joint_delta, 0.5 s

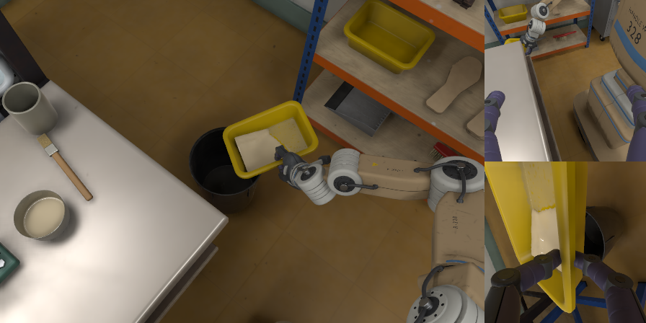R joints 34 67 -46 101 -33 -48 -66, 473 -508 487, 55 -29 -78, -69 38 -62, 1, tips 0 -9 145, 0 8 146. L joints 109 38 -55 90 -84 49 146, 383 102 903, -27 -80 -54, -94 33 -1, 126, tips 0 75 146, 0 -74 147. Torso joints 196. Camera 278 -80 1516, 24 -33 -91, -78 -62 1

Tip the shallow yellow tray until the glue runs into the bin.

R567428425267514616237499t500522488i500468480 L499500500500500500500500
